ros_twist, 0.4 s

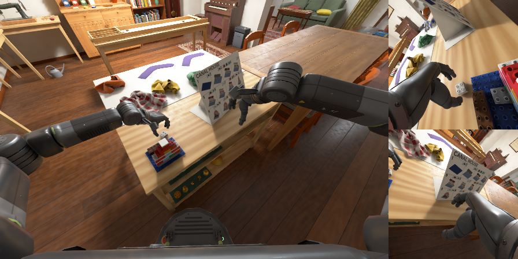R 470 -179 223, 0 0 -100, 99 17 0, 76, tips 15 2 125, 24 93 126, 6 92 125, -10 40 66, -22 39 60. L 530 160 56, 0 0 -100, -82 58 0, 54, tips 15 -12 124, 24 -81 125, 7 -81 125, -10 -41 66, -21 -39 59. Base. Head -1 48. Camera 96 -2 584, 63 -1 -77, -2 -100 0

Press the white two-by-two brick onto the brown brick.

right_twist: {linear: {x: 0.000, y: 0.000, z: 0.000}, angular: {x: 0.00, y: 0.00, z: 0.00}}
right_gripper: {position: 0.076}
right_thumb: {thumb_x: 0.000, thumb_y: 0.000, thumb_z: 0.000}
right_index: {index_x: 0.000, index_y: 0.000, index_z: 0.000}
right_middle: {middle_x: 0.000, middle_y: 0.000, middle_z: 0.000}
right_ring: {ring_x: 0.000, ring_y: 0.000, ring_z: 0.000}
right_little: {little_x: 0.000, little_y: 0.000, little_z: 0.000}
left_twist: {linear: {x: 0.008, y: -0.004, z: -0.072}, angular: {x: 0.00, y: 0.00, z: -0.15}}
left_gripper: {position: 0.040}
left_thumb: {thumb_x: 0.000, thumb_y: -0.020, thumb_z: 0.000}
left_index: {index_x: 0.000, index_y: 0.022, index_z: 0.000}
left_middle: {middle_x: 0.000, middle_y: 0.022, middle_z: -0.001}
left_ring: {ring_x: 0.000, ring_y: 0.000, ring_z: 0.000}
left_little: {little_x: 0.000, little_y: 0.000, little_z: 0.000}
cmd_vel: {linear: {x: 0.000, y: 0.000}, angular: {z: 0.000}}
head: {pan: 0.00, tilt: 0.00}
